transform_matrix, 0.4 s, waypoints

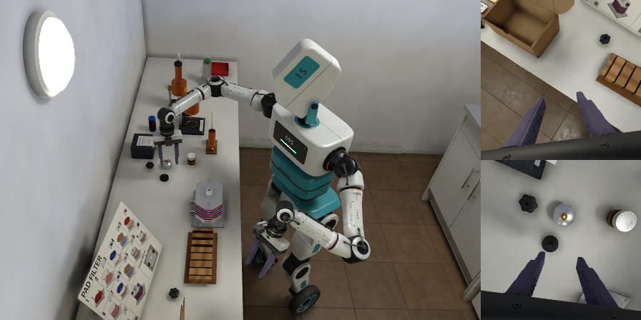R 469 -448 104, 4 12 -99, -94 34 0, 60. L 508 301 205, 41 5 -91, 13 -99 0, 60. Base. Camera 1134 945 1553, -46 -58 -68, -82 56 7
right matrix: -0.338 -0.940 0.042 0.469 -0.932 0.340 0.121 -0.448 -0.128 0.002 -0.992 0.104; gripper: 0.060
left matrix: 0.904 0.129 0.407 0.508 0.118 -0.992 0.051 0.301 0.411 0.002 -0.912 0.205; gripper: 0.060
base: 0.000 0.000 0.000

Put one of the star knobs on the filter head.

right matrix: -0.338 -0.940 0.040 0.470 -0.932 0.340 0.122 -0.448 -0.128 0.004 -0.992 0.103
left matrix: 0.905 0.129 0.406 0.509 0.118 -0.992 0.051 0.301 0.409 0.002 -0.913 0.205
base: 0.019 0.000 0.000
